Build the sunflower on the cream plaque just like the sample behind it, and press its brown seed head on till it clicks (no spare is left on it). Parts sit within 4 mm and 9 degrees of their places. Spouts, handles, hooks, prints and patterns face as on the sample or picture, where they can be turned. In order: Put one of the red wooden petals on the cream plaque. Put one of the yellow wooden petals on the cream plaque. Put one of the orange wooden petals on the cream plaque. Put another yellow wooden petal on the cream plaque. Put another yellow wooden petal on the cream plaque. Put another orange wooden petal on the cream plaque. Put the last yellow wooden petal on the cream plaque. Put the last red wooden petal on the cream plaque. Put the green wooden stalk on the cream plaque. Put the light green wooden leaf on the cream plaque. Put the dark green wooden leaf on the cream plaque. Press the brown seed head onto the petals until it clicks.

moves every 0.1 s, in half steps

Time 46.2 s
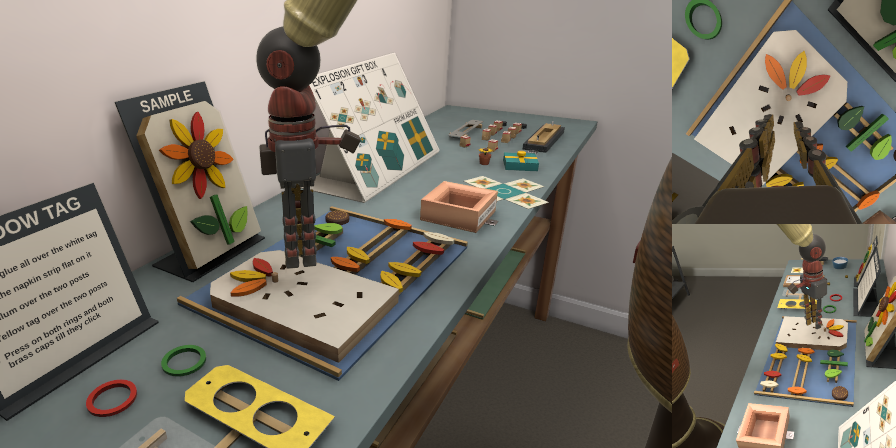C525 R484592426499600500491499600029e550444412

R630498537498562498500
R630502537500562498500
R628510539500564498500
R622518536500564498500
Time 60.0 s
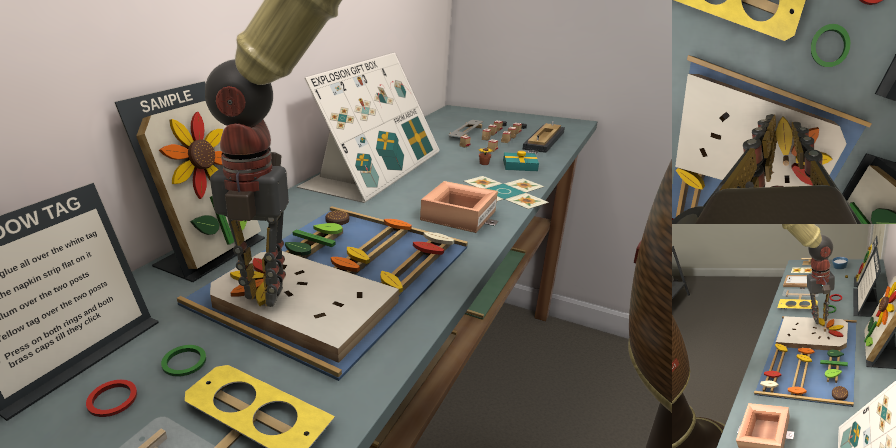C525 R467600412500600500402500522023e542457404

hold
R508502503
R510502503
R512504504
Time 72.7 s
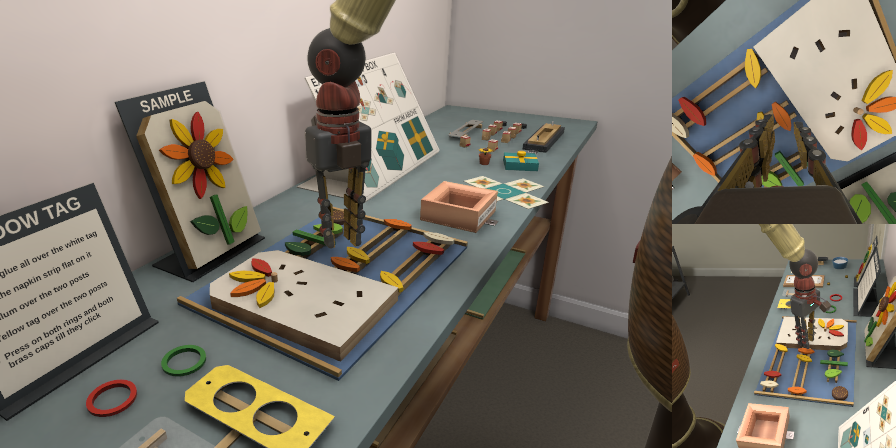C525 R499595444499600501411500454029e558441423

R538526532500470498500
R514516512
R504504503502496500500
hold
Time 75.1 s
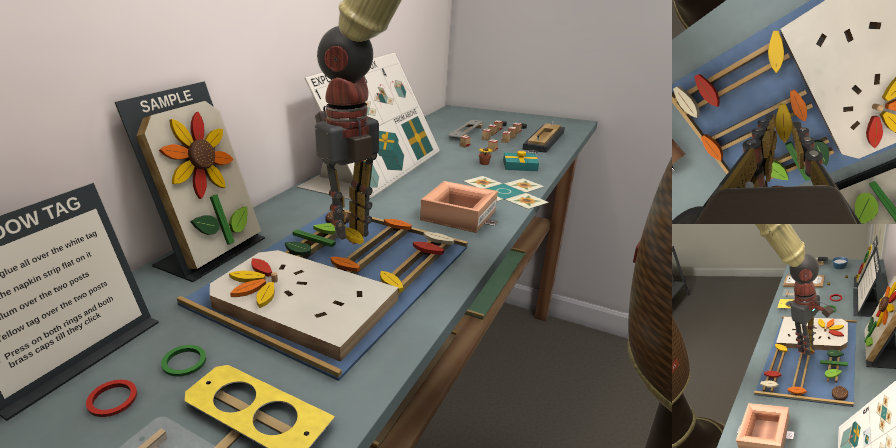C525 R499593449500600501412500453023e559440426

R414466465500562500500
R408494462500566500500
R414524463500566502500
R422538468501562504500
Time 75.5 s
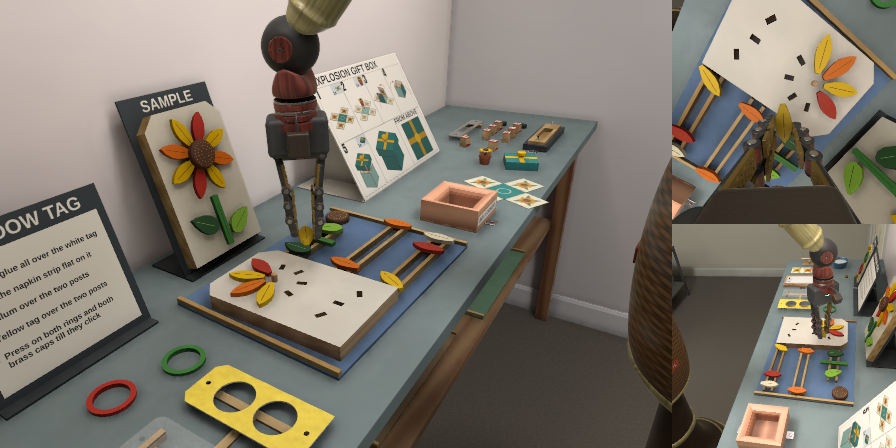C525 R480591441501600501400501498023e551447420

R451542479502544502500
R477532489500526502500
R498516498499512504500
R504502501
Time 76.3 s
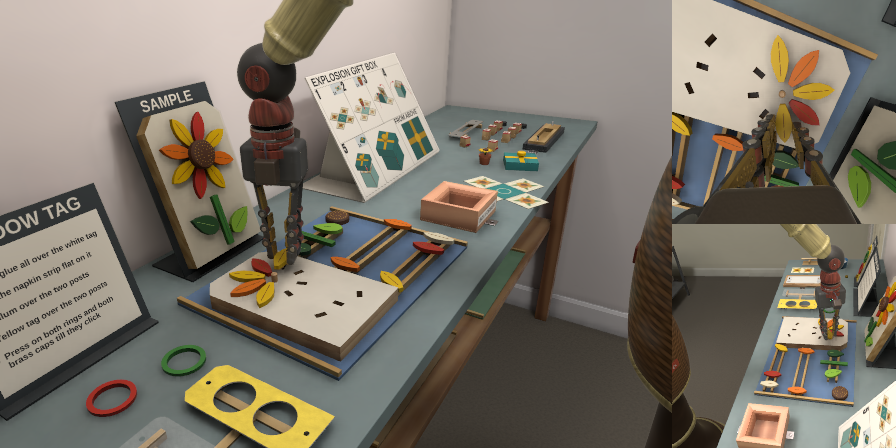C525 R473598438500600501402500521023e546455419

R502498502500498500500
R501498504
R501500504500498500500
R502500502
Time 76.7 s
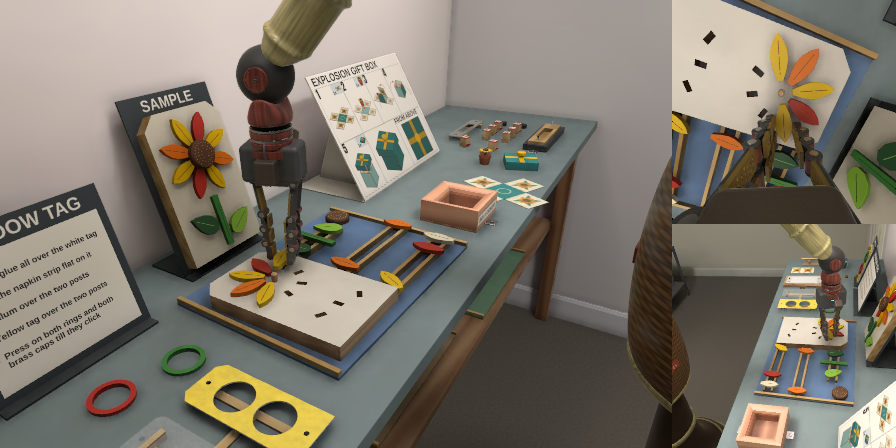C525 R472599439500600501402500520023e546456419

R504506501
R504508501
R502506500
hold
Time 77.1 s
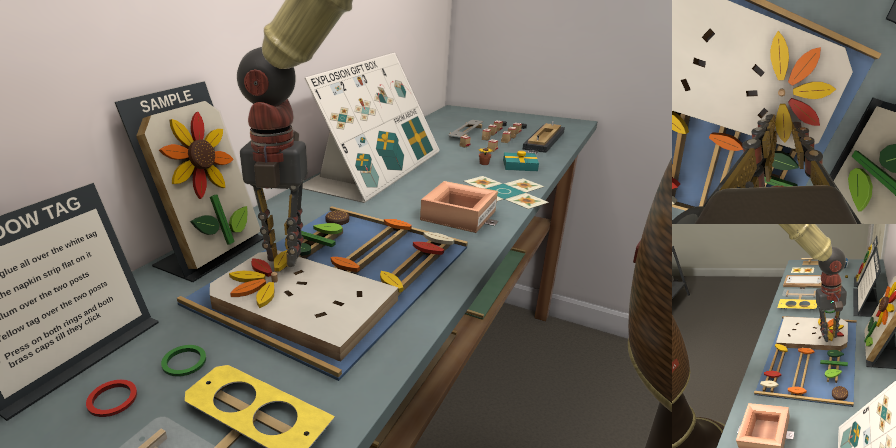C525 R472600439500600501402500520023e546457419

R502506498
hold
R502504498500500500510
R502502500
R502500500500500502505
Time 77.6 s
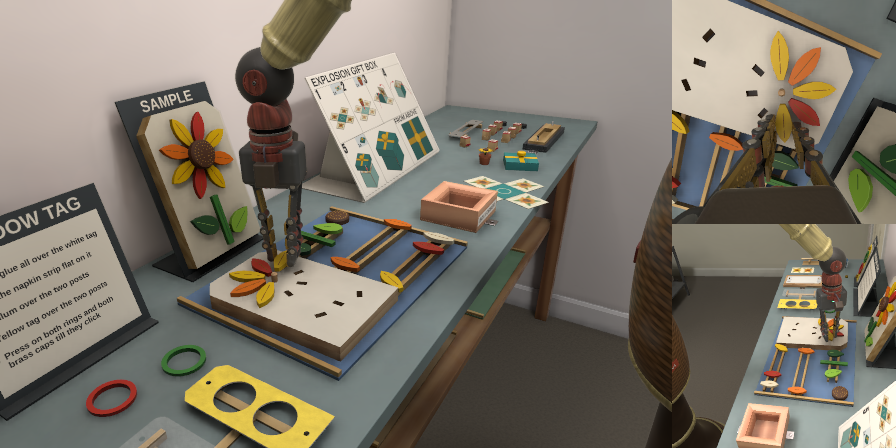C525 R472600439501600501402501520024e545458419

hold
R504492499
R504480499
R505470497500500500484
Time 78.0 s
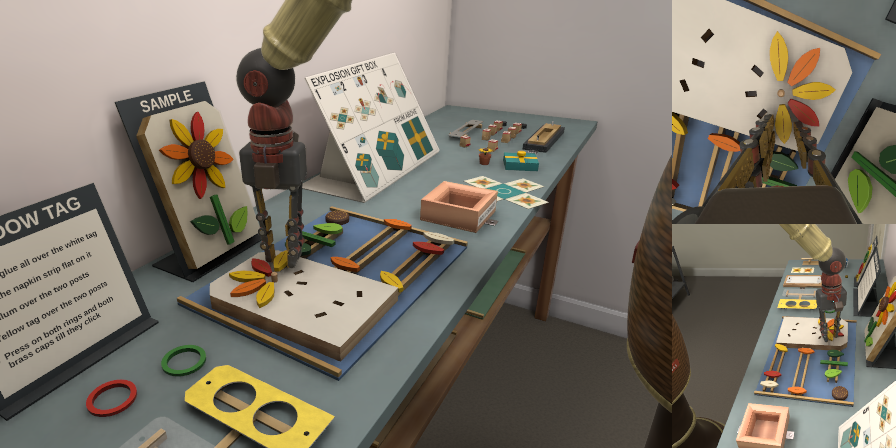C525 R472600439500600501402500520028e546456419

R501474490
R500486484
R500496486
hold
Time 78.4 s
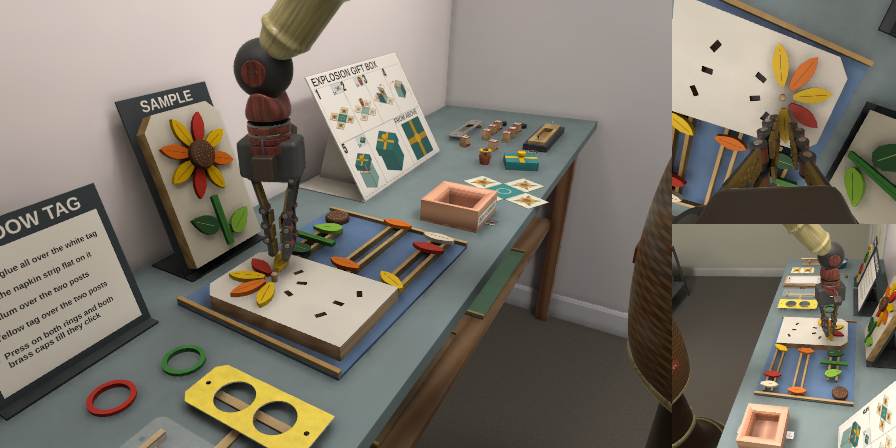C525 R472596436500600501402500520013e546454418

R502506500
R502514500
R504518501
R502514500
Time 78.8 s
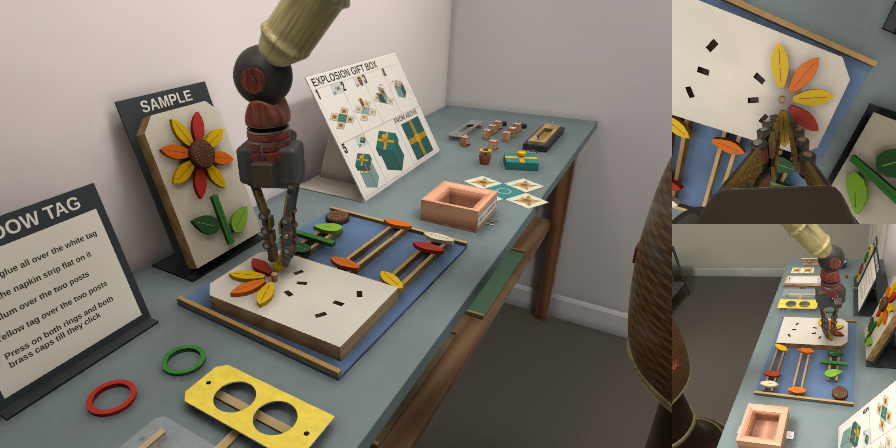C525 R472599436500600501402500520013e546456418

R504520501
R504528501
R504526499
R504524499
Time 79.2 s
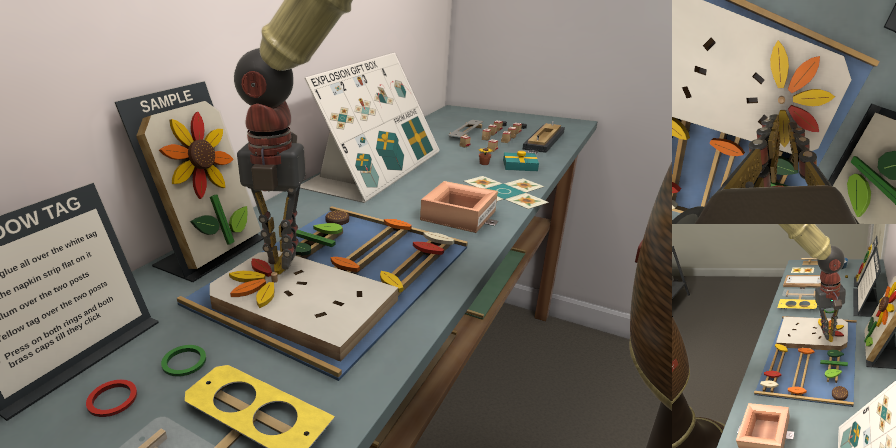C525 R472600437500600501402500520013e545458418

hold
hold
hold
R504500499
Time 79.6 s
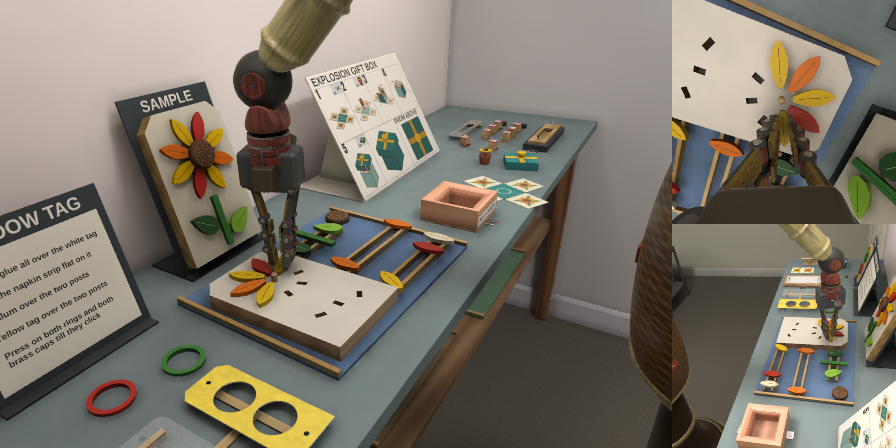C525 R472600437500600501402500520013e545459418

R506482499500498500517
R512468500500486502500
R526456504500468502500
R547458507500446500500
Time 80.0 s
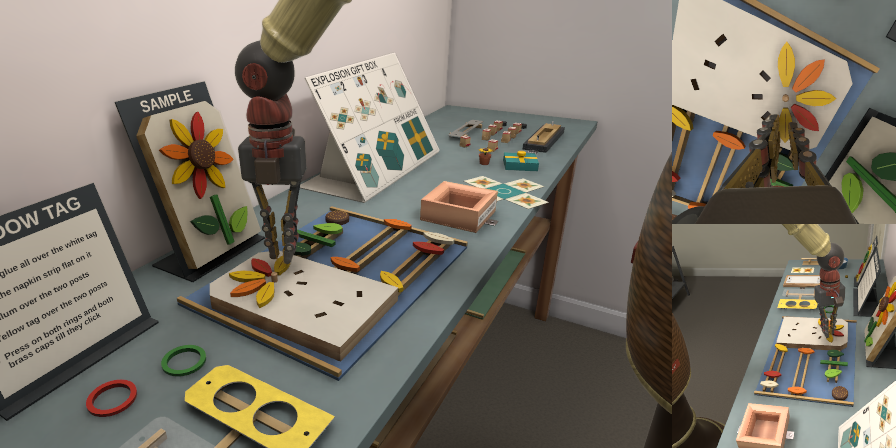C525 R472597437500600501401500513013e547453418

R563468511500432500500
R571486514498424500500
R573500515498422498500
R571514514498422498500
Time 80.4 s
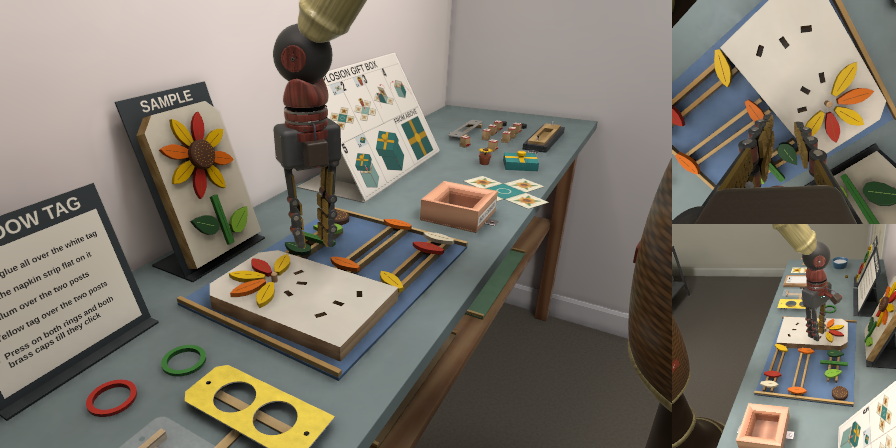C525 R487593440500600501410500457030e554444420

R563522511500426500500
R545524509500444500500
R524520503500466500500
R510514499500486498500
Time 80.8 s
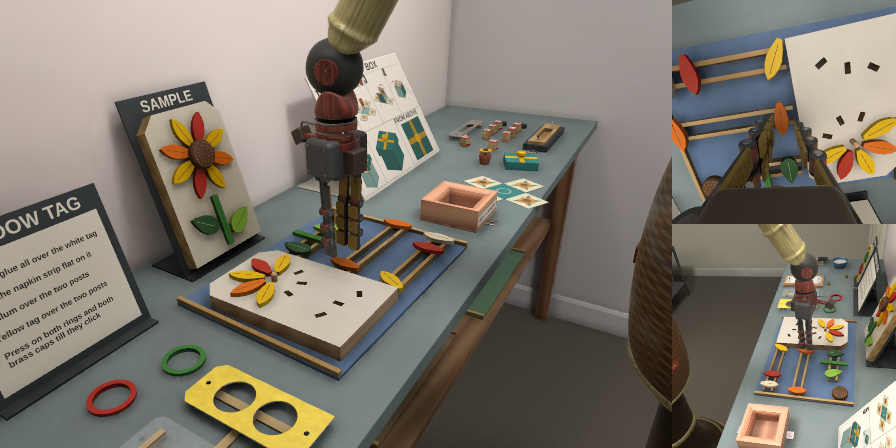C525 R496598441500600501434500425030e556444422

hold
R502496500500500500500
hold
hold
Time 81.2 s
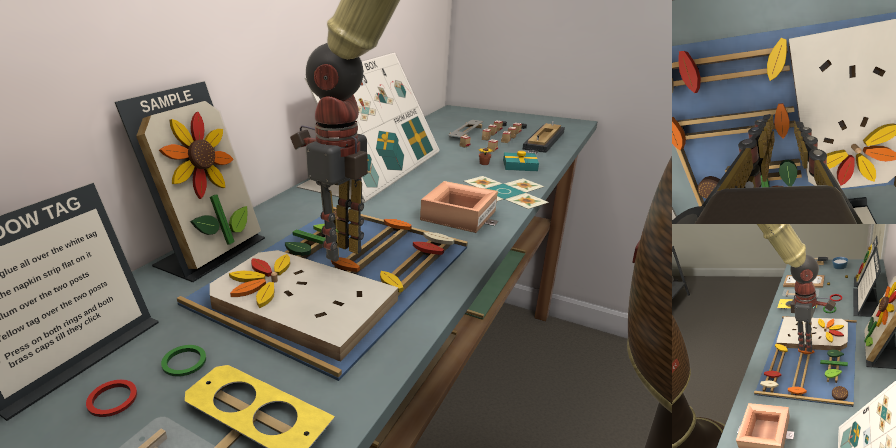C525 R497599441500600501436501423030e555444422

R501504504500498500500
R501514508500496500500
R501520506
R502518502500500500484
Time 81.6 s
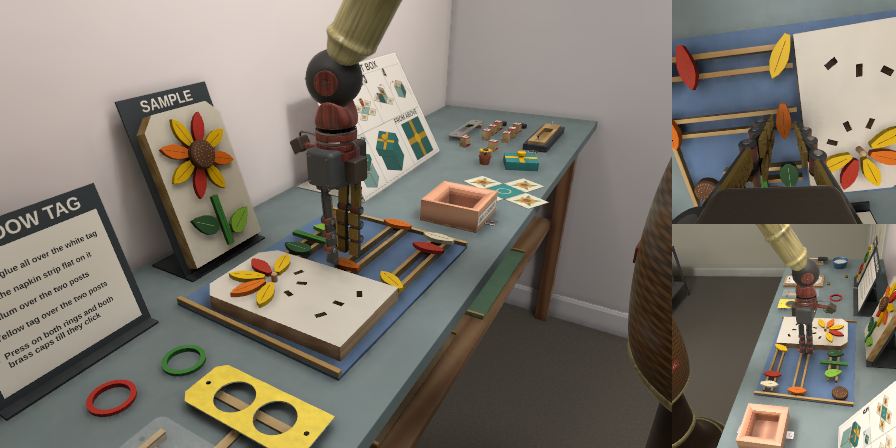C525 R497601442500600501437501422030e554447423

R504512501
R504506501
R502500500
hold
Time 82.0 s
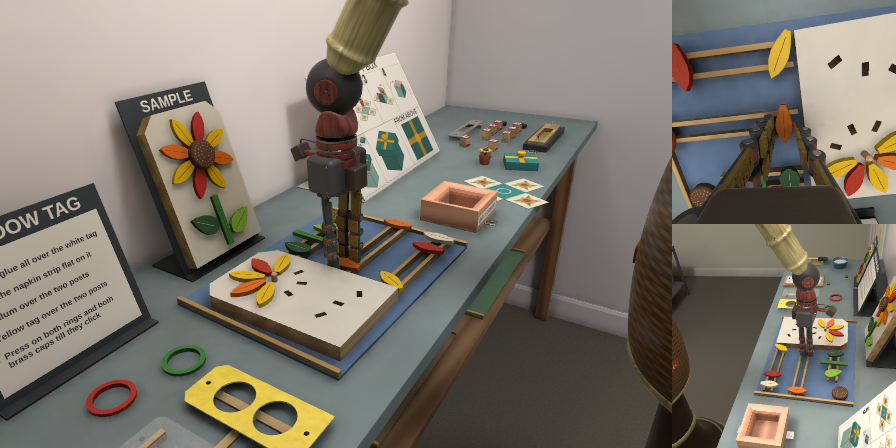C525 R497605443501600501437501423026e553449423

hold
hold
hold
hold
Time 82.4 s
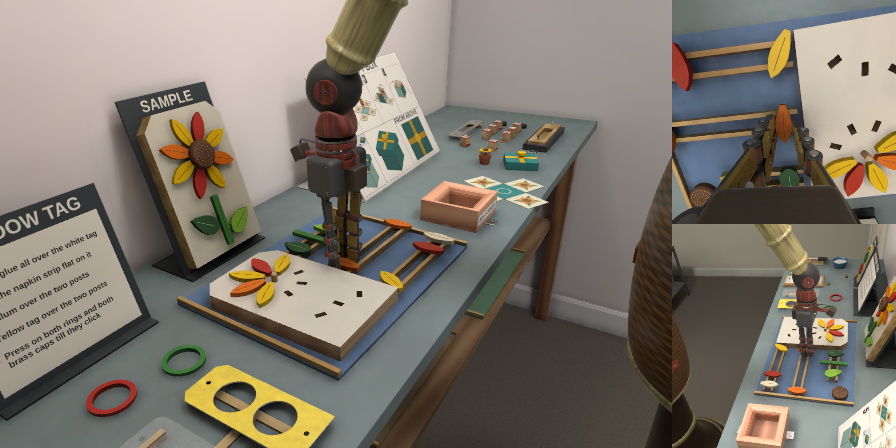C525 R496604443501600501437501423023e553449423

R504482501
R502466500500502502500
R500450498500512502500
R499444496500528500500
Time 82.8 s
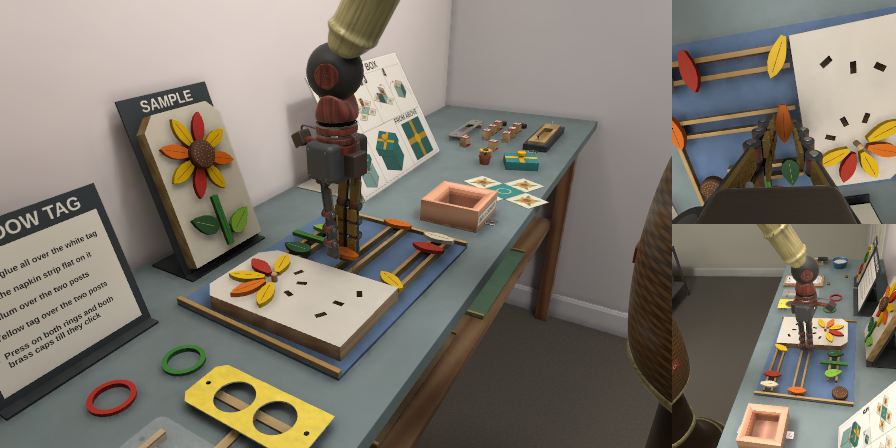C525 R496599442500600500434500425023e556445423

R489442492500556500500
R480450487500578500500
R474464484500588500500
R472478482500590498500
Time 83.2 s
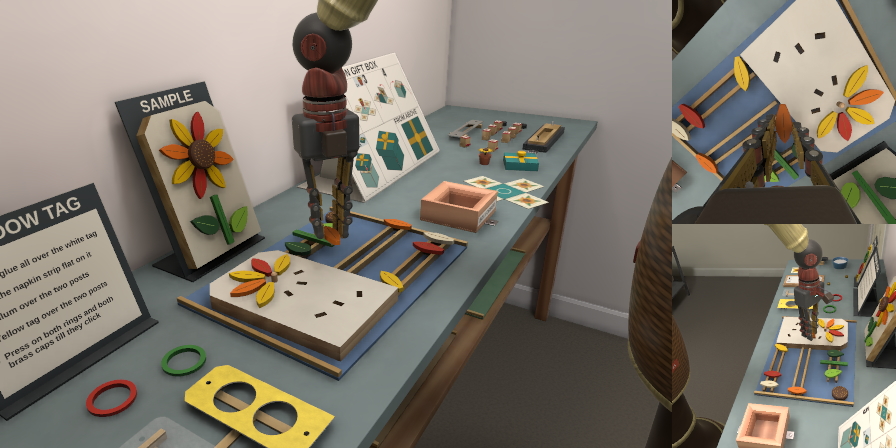C525 R492589440500600501406500466023e558440420

R472492482500592500500
R472500484502592502500
R474508482502592502500
R474514482500592502500
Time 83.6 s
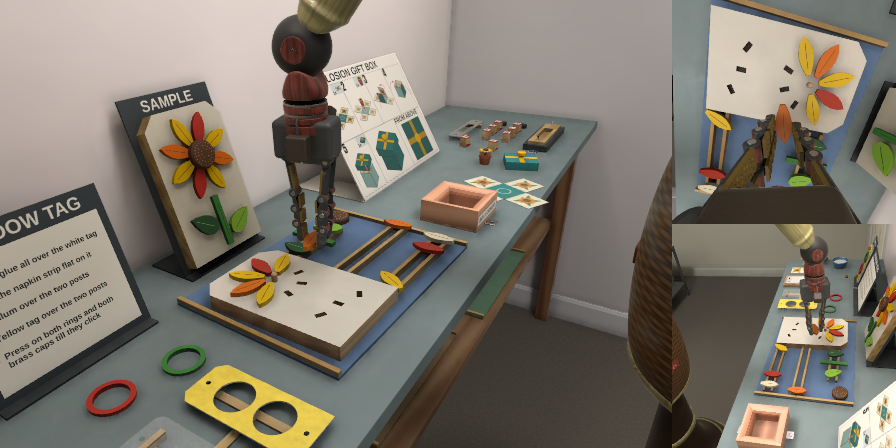C525 R485590436500600501408500539023e555442417

R476526484500592500500
R477532489500586500500
R487532492500564502500
R495526495502538502500
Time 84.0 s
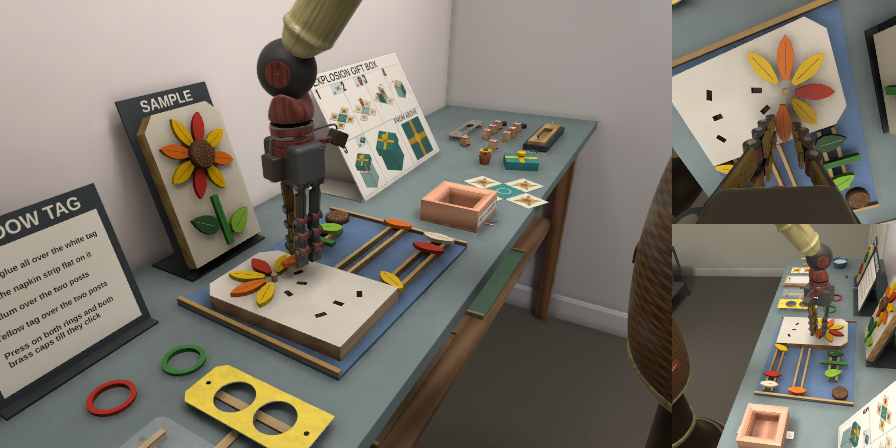C525 R481597433500600500441500581023e550449416

R500510498502518502500
R504502499
hold
hold
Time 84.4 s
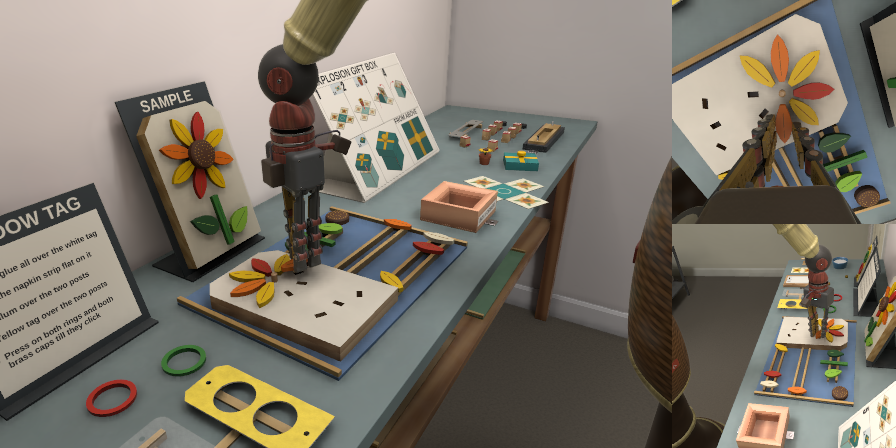C525 R481598433500600501445499584023e549451416

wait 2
R504498501
R504500501
R504506501
R504510501
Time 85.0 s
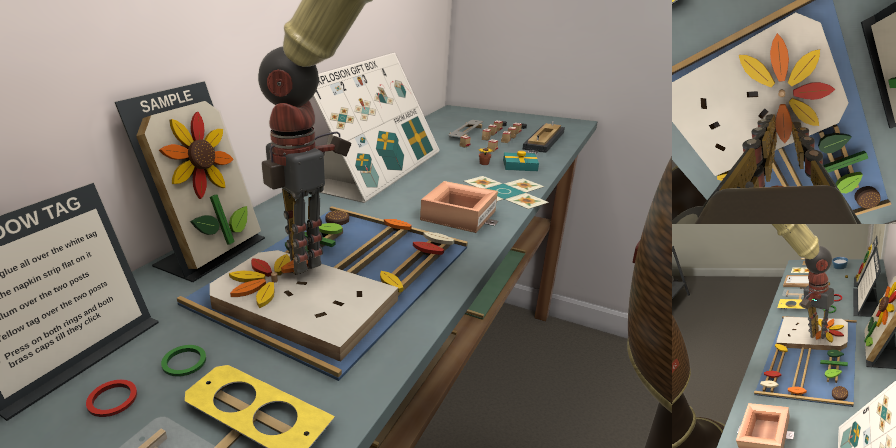C525 R481599433500600501445499584023e549451416

hold
R502504500
hold
hold
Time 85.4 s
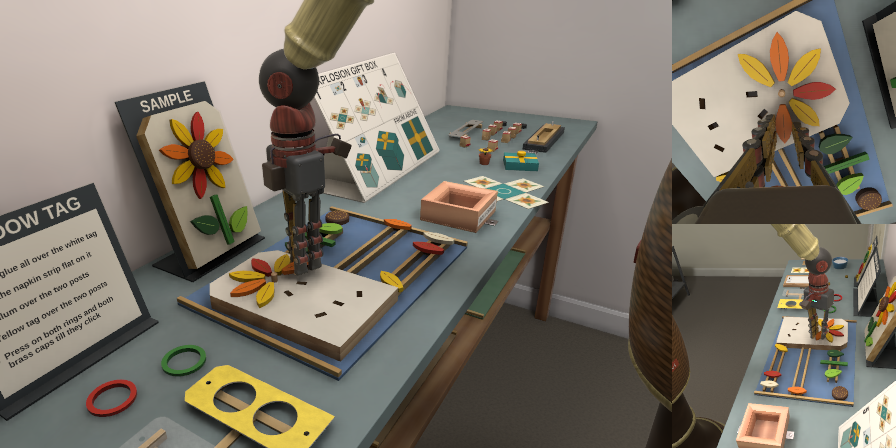C525 R481600433500600501445499584023e549452416

R502500500500500500510
R502498498500500500505
hold
hold
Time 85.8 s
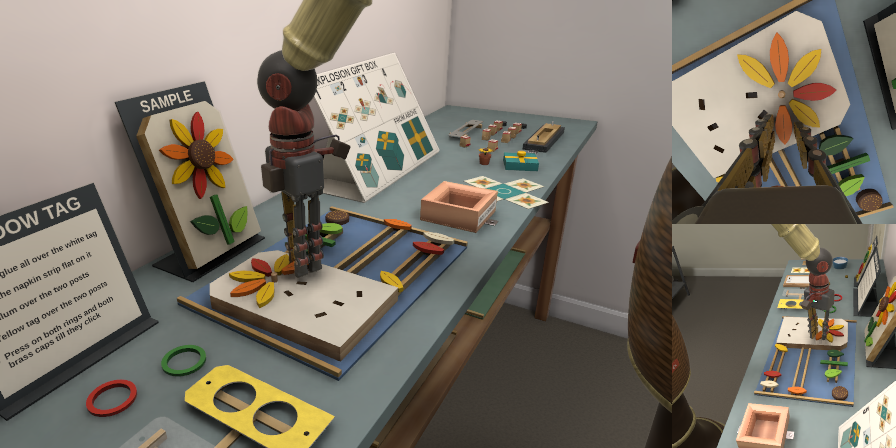C525 R481600433500600501445500584032e549452416

R504494501
hold
hold
R504494501
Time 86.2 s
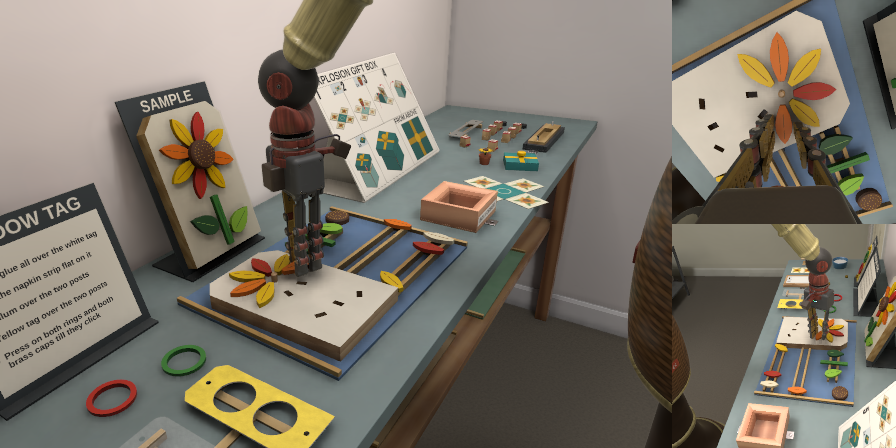C525 R481600433500600501445500584029e549452416

R504482501
R502472498500500500485
R495474495
R489488490
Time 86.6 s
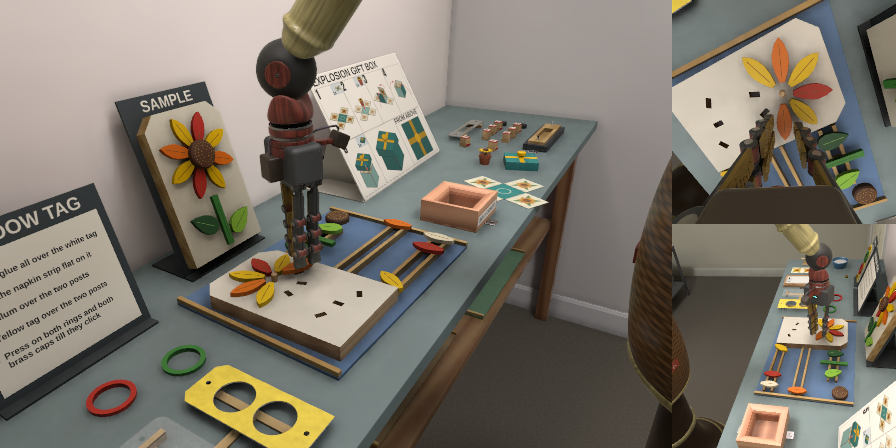C525 R480596433500600501445500584029e550450416

R491496493
hold
R502504500
R504512501
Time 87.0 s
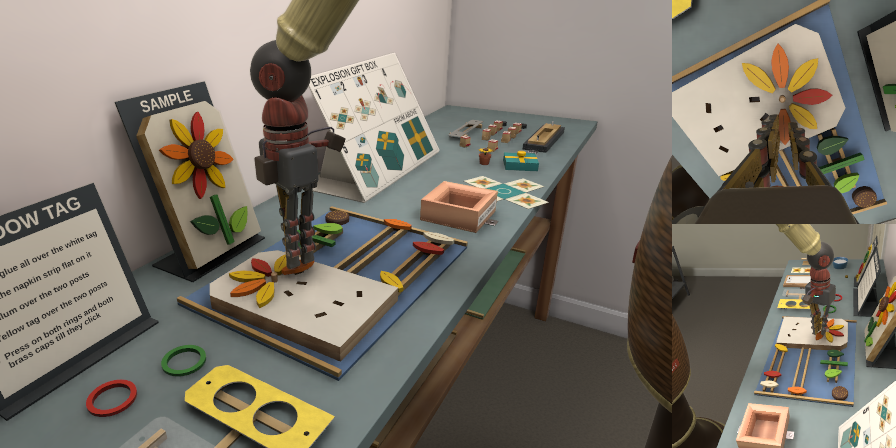C525 R479597432500600501445500584013e549451415

R504516501
R502514500
R502518500
R502526500
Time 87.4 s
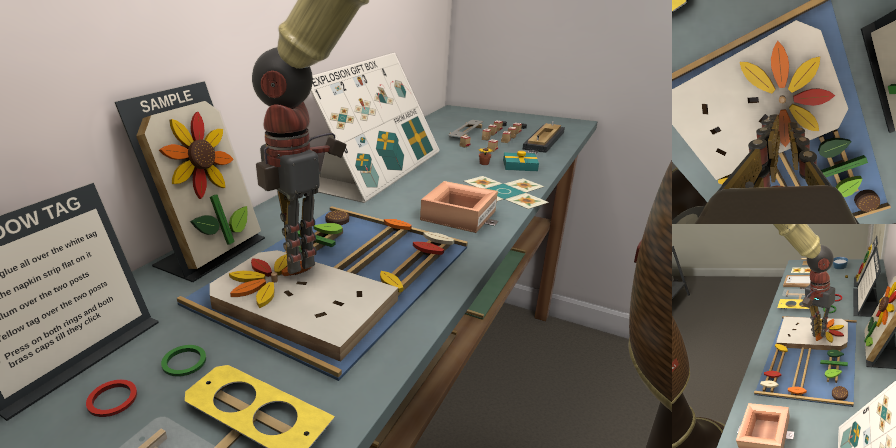C525 R479599432500600501445499584013e548453416

R502524500
hold
hold
R504498499
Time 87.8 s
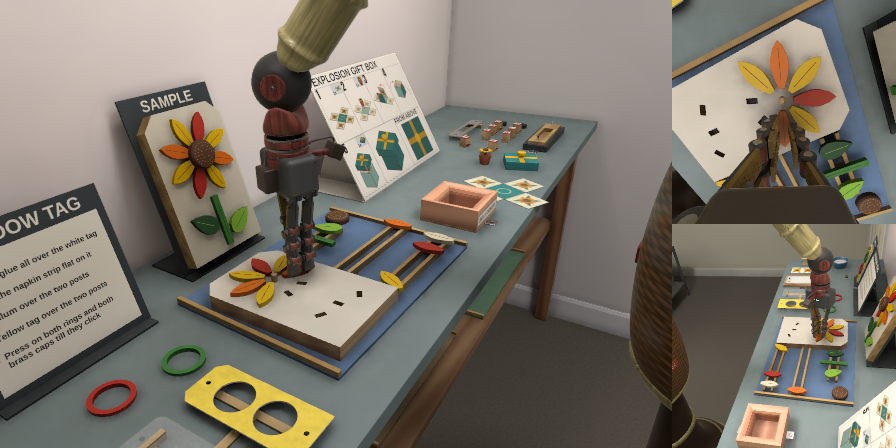C525 R479600432500600501445500583013e547454416

R506480499500496502516
R514466498500484502500
R529458498500466500500
R551462493500444500500
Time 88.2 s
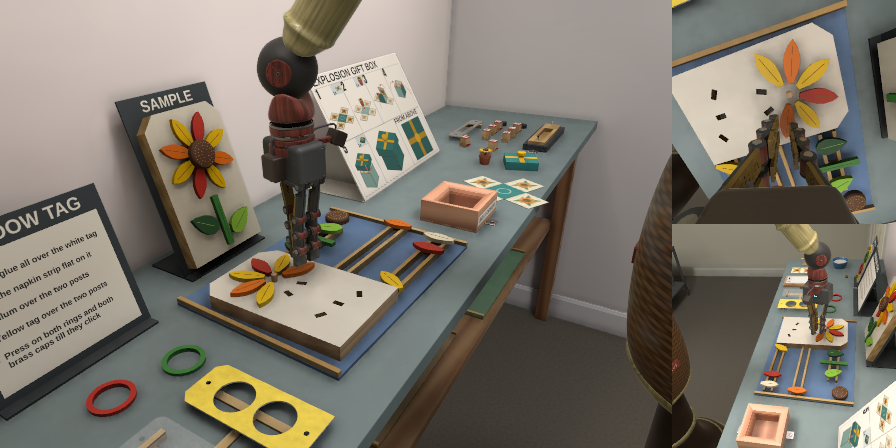C525 R481596432500600501435500576014e551448415

R570470492500428500500
R580482489498420500500
R582490490498418498500
R582500490500420498500
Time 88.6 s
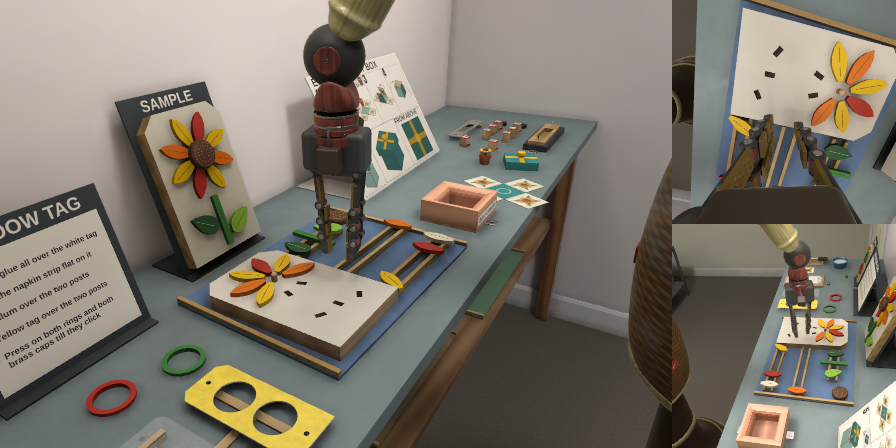C525 R498592430500600501403500523030e558439415

R582506490500420500500
R580514489498418498500
R572520490498422498500
R550524493500442498500
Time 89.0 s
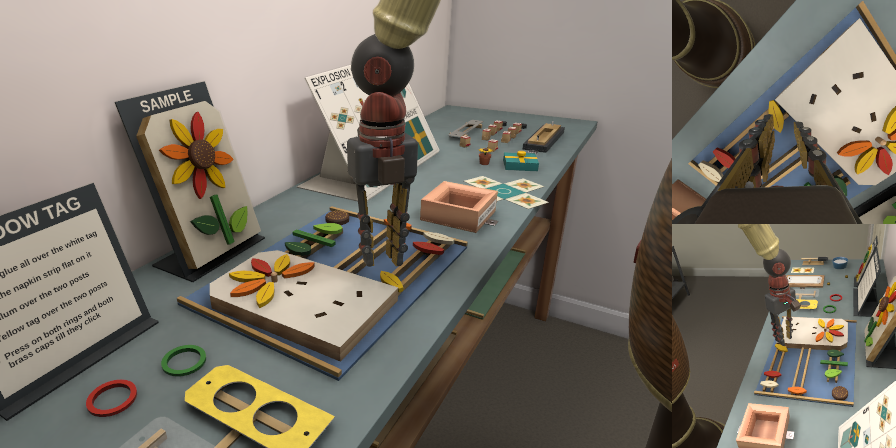C525 R514596428500600500405500468030e563435414

R527522498500466500500
R510512499500484500500
hold
R502496500
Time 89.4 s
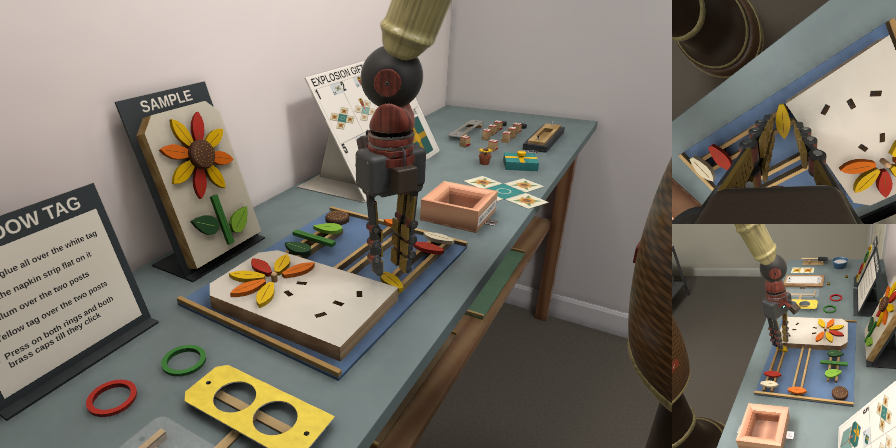C525 R515599428500600501409500458030e562436415

hold
R502496502
R498498514500496500500
R495502523500494500500
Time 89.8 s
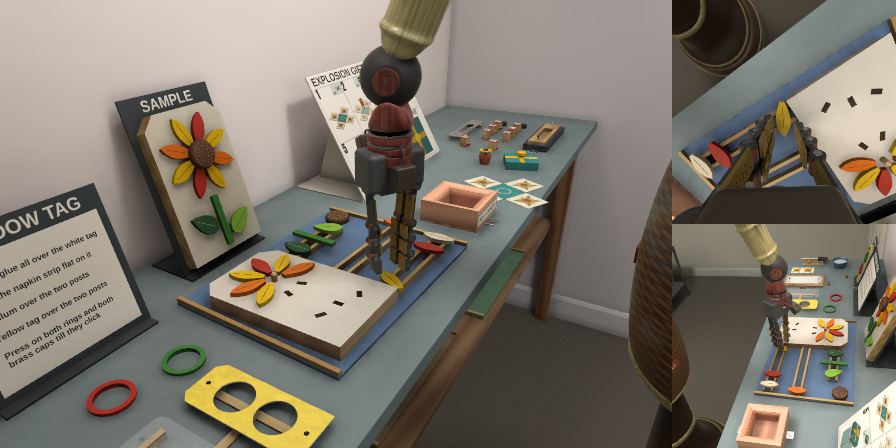C525 R515599429500600501410500456030e562437415

R497506518
R501512506500498500500
R502516500
R502518498
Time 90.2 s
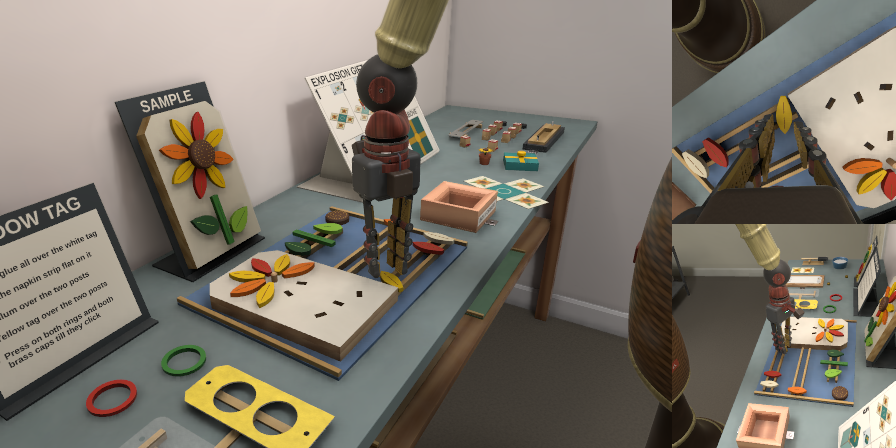C525 R514603431500600501411501455030e561439417

R504512499
R507506497
R511500494
R514498488
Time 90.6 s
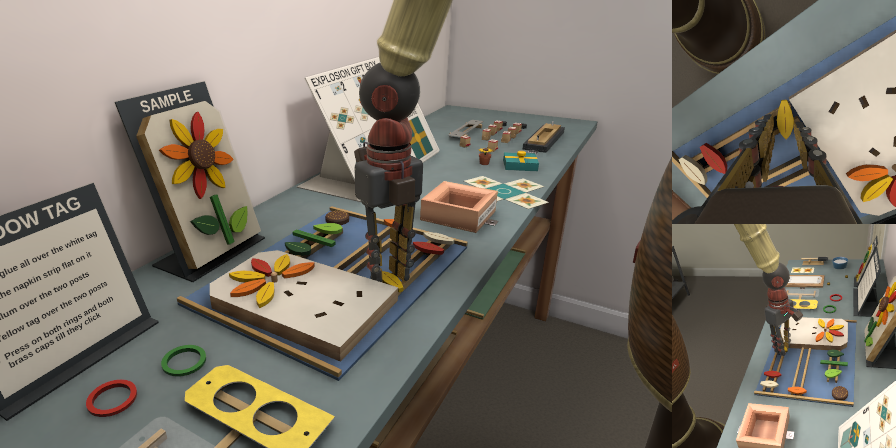C525 R516604430500600501411501455030e560441417

hold
hold
R504498501
R504498501498500500485
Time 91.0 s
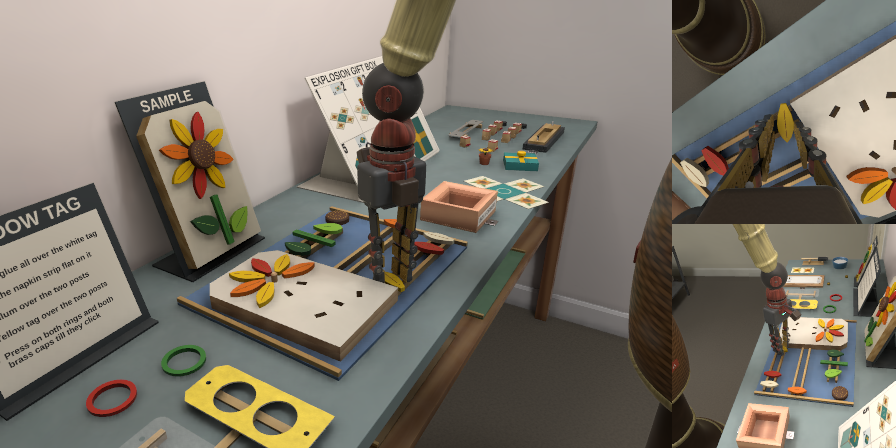C525 R516604429500600501411500455030e560441417

hold
hold
Re482498501
hold
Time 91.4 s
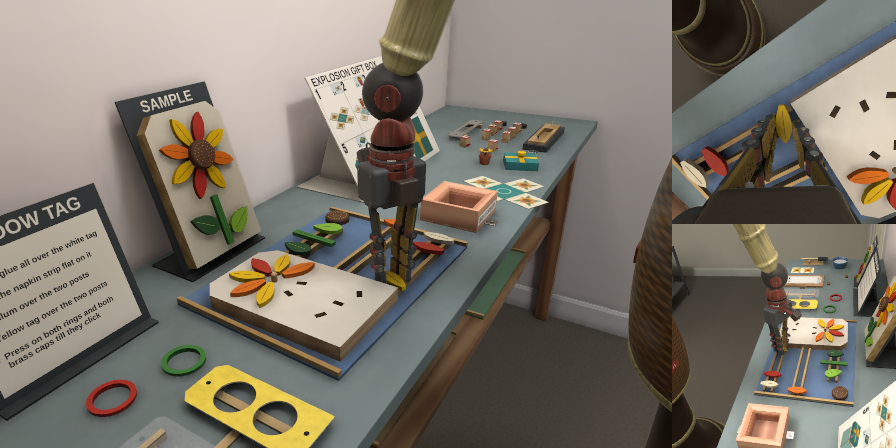C525 R516604429500600500411500455024e559440417

hold
hold
hold
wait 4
R502482498
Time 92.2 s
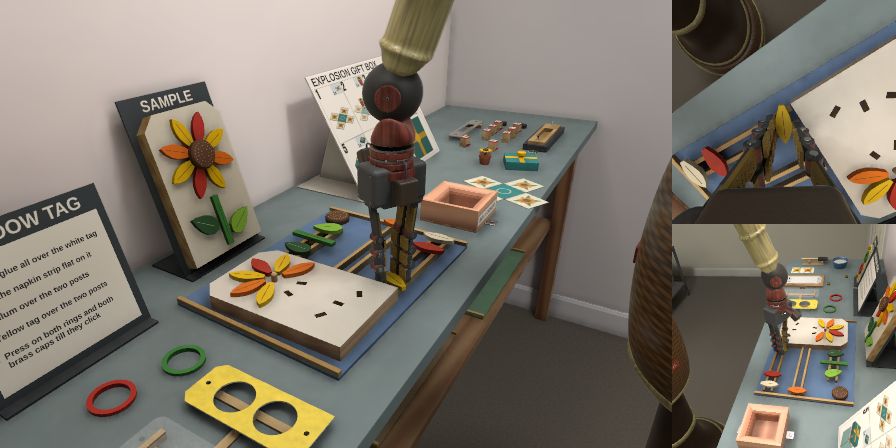C525 R516604429500600500411500455023e559440417

R502466498500502500500
R498450500500514500500
R492446499500530500500
R478446497500556500500
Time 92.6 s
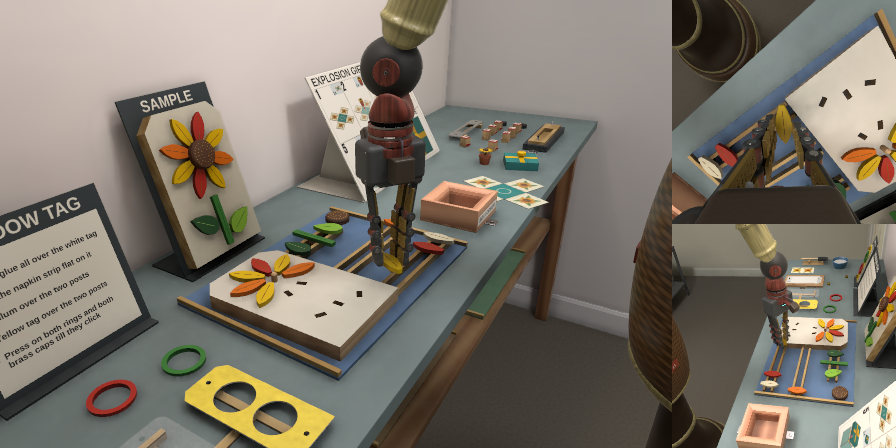C525 R515595429500600500405500469023e563434416

R464452495500578500500
R454464493502590500500
R453476493502592500500
R449486491500592500500
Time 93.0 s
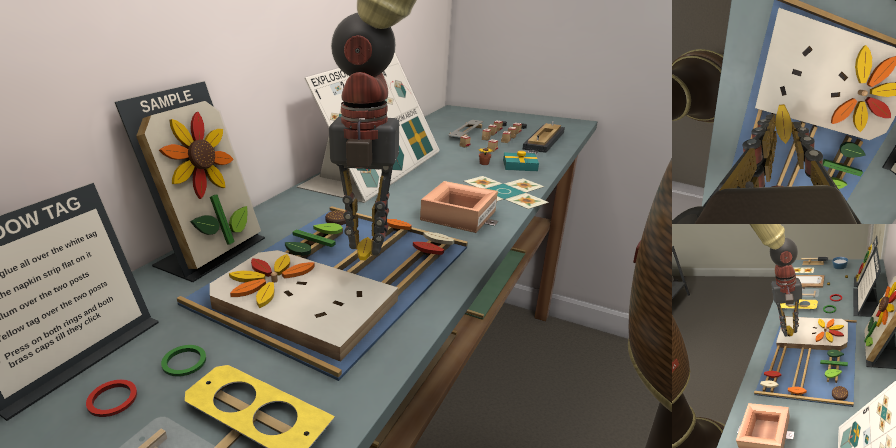C525 R505588427500600501406500533023e563432413

R449492491500592502500
R451500493500592502500
R451506493502592502500
R449510491502592500500
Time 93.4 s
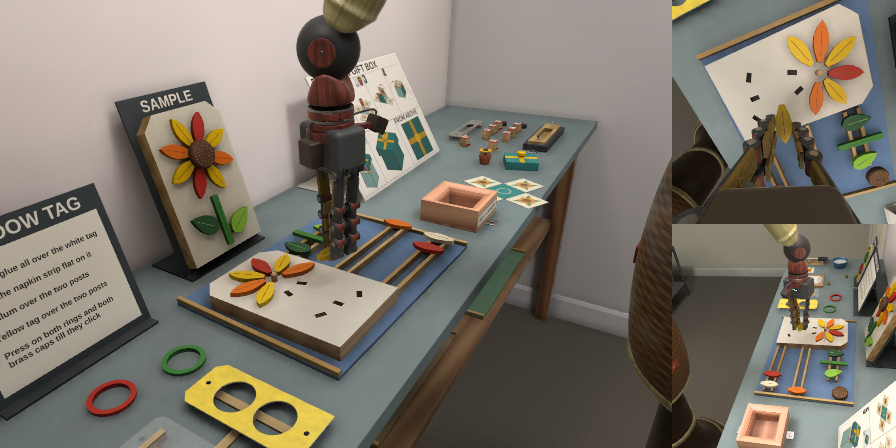C525 R493589425500600500446500584023e558437412

R451516491500592500500
R456524494500592502500
R464530495502588502500
R477528495502566502500
